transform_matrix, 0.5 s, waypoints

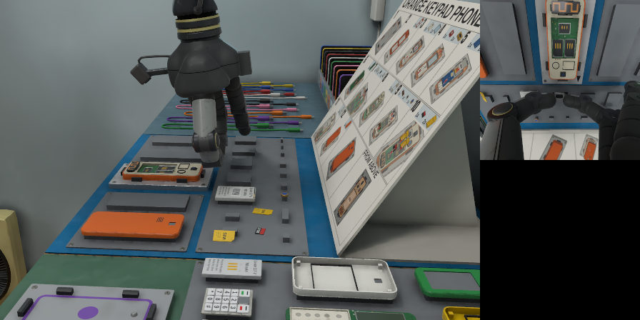R 784 -97 37, 12 2 -99, 2 100 2, 11, tips 0 -19 158, 30 118 163, 0 15 160, -30 116 164. Camera 866 -776 293, -7 93 -35, 100 7 0
matrix: -0.992 0.024 0.123 0.784 0.026 0.999 0.020 -0.097 -0.122 0.023 -0.992 0.037; gripper: 0.011; thumb: 0.000 -0.019 0.158; index: 0.030 0.118 0.163; middle: 0.000 0.015 0.160; ring: -0.030 0.116 0.164

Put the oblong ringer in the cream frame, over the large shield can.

matrix: -0.983 -0.007 0.182 0.732 -0.002 1.000 0.025 -0.080 -0.182 0.024 -0.983 0.027; gripper: 0.009; thumb: 0.000 -0.018 0.157; middle: 0.000 0.014 0.159; ring: -0.030 0.120 0.161
